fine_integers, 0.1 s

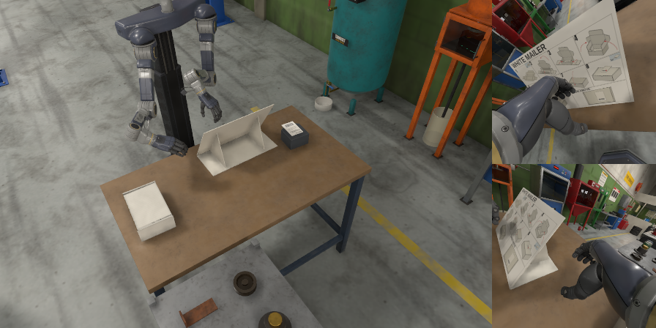R 527 -394 992, 12 46 -88, 86 40 32, 70, tips 15 5 124, 21 89 125, 4 89 125, -12 90 122, -27 90 109. L 433 -114 985, 1 -5 -100, -99 -17 0, 73, tips 15 -3 125, 21 -91 125, 4 -91 125, -13 -92 121, -27 -90 109. Base. Camera 1752 -1079 2186, -53 49 -69, 70 71 -4
52694,-39438,99176,-14891,-25079,-7109,6970,1479,464,12412,2076,8932,12520,416,8937,12499,-1249,8979,12152,-2739,9001,10893,43339,-11395,98488,23738,-20028,666,7331,1500,-276,12455,2097,-9082,12532,397,-9132,12545,-1271,-9189,12142,-2718,-9007,10883,0,0,0

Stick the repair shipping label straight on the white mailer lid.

52695,-39494,99135,-14886,-25076,-7117,7000,1483,446,12410,2072,8951,12519,420,8956,12500,-1245,8998,12152,-2782,9125,10848,44069,-7237,98825,23595,-20846,1431,5356,1500,-1376,12455,2097,-7882,12532,397,-7932,12545,-1271,-7989,12142,-2718,-7907,10883,0,8,-1
